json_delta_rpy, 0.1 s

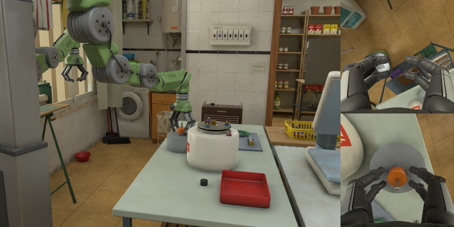R 642 -225 101, 0 0 -100, 12 99 0, 53, tips 19 -35 147, 18 35 147, -18 35 146, -18 -35 146. L 525 388 304, 0 0 -100, 95 -31 0, 30, tips 18 23 131, 18 -23 131, -18 -23 131, -18 23 131. Base. Camera -651 -947 503, 83 51 -21, 52 -85 1

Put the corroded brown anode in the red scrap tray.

{"right": {"position": {"x": 0.1, "y": 0.1, "z": 1.0}}}
